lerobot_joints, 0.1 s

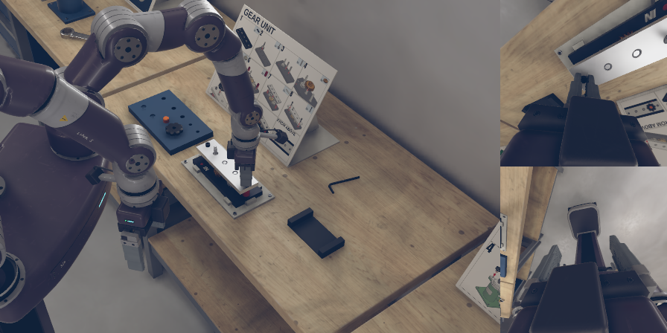R joints -36 -5 27 119 0 39 36, 285 -26 337, 0 0 -100, 0 -100 0, 94. L joints 40 45 39 81 0 15 150, 350 435 79, 0 0 -100, -18 98 0, 12. Torso joints 885. Base. Camera 659 -737 1256, -18 71 -68, 97 25 0
{"right_j1.pos": -35.7, "right_j2.pos": -4.6, "right_j3.pos": 27.2, "right_j4.pos": 118.7, "right_j5.pos": 0.0, "right_j6.pos": 38.7, "right_j7.pos": 35.7, "right_grip.pos": 100, "left_j1.pos": 40.3, "left_j2.pos": 44.6, "left_j3.pos": 38.9, "left_j4.pos": 81.2, "left_j5.pos": 0.1, "left_j6.pos": 15.1, "left_j7.pos": 149.9, "left_grip.pos": 12, "t1.pos": 885.3, "forward.pos": 0.0, "left.pos": 0.0, "turn_left.pos": 0.0}

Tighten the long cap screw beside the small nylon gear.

{"right_j1.pos": -35.7, "right_j2.pos": -4.6, "right_j3.pos": 27.2, "right_j4.pos": 118.7, "right_j5.pos": 0.0, "right_j6.pos": 38.8, "right_j7.pos": 35.7, "right_grip.pos": 100, "left_j1.pos": 40.3, "left_j2.pos": 44.7, "left_j3.pos": 38.9, "left_j4.pos": 81.0, "left_j5.pos": 0.3, "left_j6.pos": 15.3, "left_j7.pos": 124.3, "left_grip.pos": 0, "t1.pos": 885.3, "forward.pos": 0.0, "left.pos": -0.1, "turn_left.pos": 0.0}
